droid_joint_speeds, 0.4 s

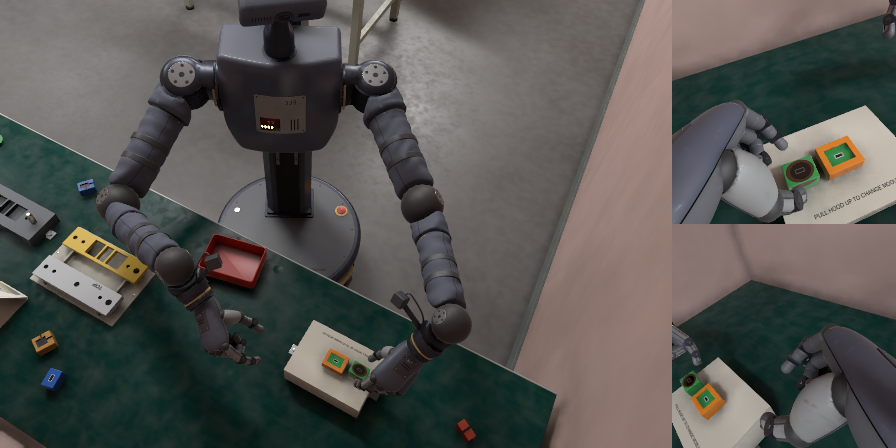R joints 65 28 -49 85 63 -55 63, 681 -30 160, 4 76 -65, 100 -5 0, 30, tips 15 15 124, 15 78 125, 6 43 74, -10 40 66, -22 39 60. L joints 77 19 -33 33 78 -82 -20, 719 191 110, -25 -40 -88, -85 53 0, 28, tips 15 -17 124, 15 -76 125, 6 -44 74, -10 -40 66, -21 -39 60. Torso joints 522. Camera 1066 70 1198, -54 5 -84, 2 100 5

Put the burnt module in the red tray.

[0.00, 0.00, 0.00, 0.00, 0.00, 0.00, 0.00, 0.69, 0.000, 0.000, 0.000, 0.000, 0.000, 0.000, 0.000, 0.000, 0.000, 0.000, 0.000, 0.000, 0.000, 0.000, 0.000, -0.15, 0.03, 0.01, 0.19, -0.01, 0.05, 0.07, 0.83, 0.000, -0.008, 0.000, 0.000, 0.013, 0.000, 0.000, 0.000, 0.000, 0.000, 0.000, 0.000, 0.000, 0.000, 0.000, 0.000]
